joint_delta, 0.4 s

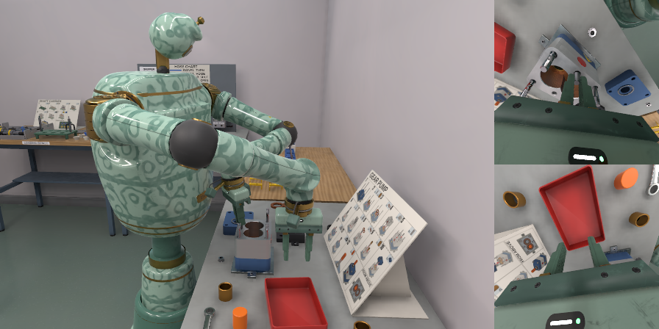R joints 92 24 -113 86 -111 79 -69, 482 -122 154, 0 0 -100, -95 -32 0, 42. L joints 72 12 -103 123 101 -119 21, 261 34 141, 12 13 -98, -74 67 0, 10. Torso joints 468. Base. Camera 657 -895 621, -36 89 -28, 93 37 0

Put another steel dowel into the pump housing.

L480502493487471508486490
